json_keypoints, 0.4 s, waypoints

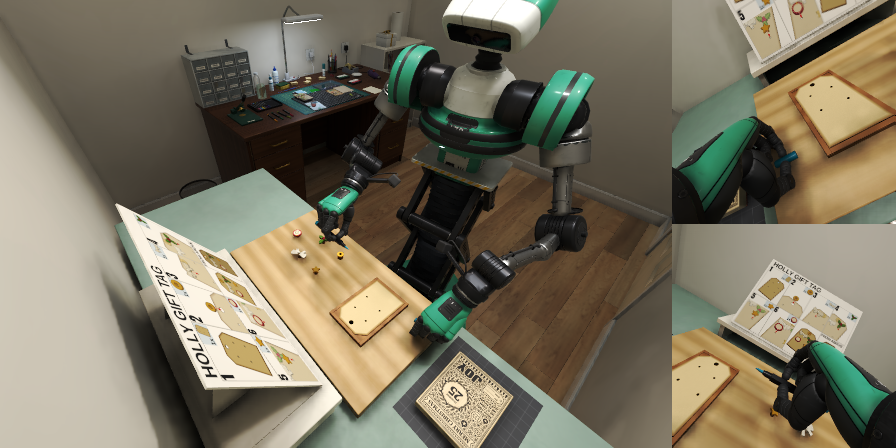R 549 -79 1005, 39 16 -90, 92 -8 39, 1, tips 17 35 107, 18 56 109, 7 46 63, -10 43 56, -22 41 51. L 541 187 881, -3 -21 -98, -99 16 0, 1, tips 18 -33 107, 19 -55 108, 6 -45 63, -10 -43 55, -22 -41 51. Base. Camera 953 272 1543, -56 -48 -67, -65 76 0
{"right": {"points": [502.0, -98.8, 1113.9, 539.8, -78.2, 1001.4, 558.9, -79.9, 1009.4], "thumb": [17.4, 35.1, 106.9], "index": [18.4, 56.2, 108.5], "middle": [6.6, 45.5, 62.6], "ring": [-9.8, 42.9, 56.2], "little": [-22.1, 41.4, 51.1]}, "left": {"points": [544.5, 211.4, 997.8, 530.4, 188.2, 880.5, 551.3, 184.9, 880.5], "thumb": [17.6, -33.5, 107.1], "index": [18.7, -54.5, 107.8], "middle": [6.5, -44.6, 62.8], "ring": [-9.8, -42.9, 55.5], "little": [-21.9, -41.5, 50.8]}, "base": [0.0, 0.0, 0.000]}

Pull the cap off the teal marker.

{"right": {"points": [502.2, -97.9, 1113.6, 539.8, -77.7, 1001.0, 558.3, -79.5, 1008.6], "thumb": [19.4, 51.0, 97.6], "index": [22.0, 41.4, 99.1], "middle": [6.6, 45.5, 61.9], "ring": [-9.9, 43.0, 56.2], "little": [-21.8, 41.4, 51.2]}, "left": {"points": [543.2, 211.7, 994.0, 531.2, 188.3, 876.5, 551.2, 185.2, 876.8], "thumb": [17.7, -38.5, 105.1], "index": [20.7, -46.5, 102.8], "ring": [-9.9, -43.1, 55.2], "little": [-21.6, -41.4, 50.8]}, "base": [-0.1, -0.2, 0.000]}
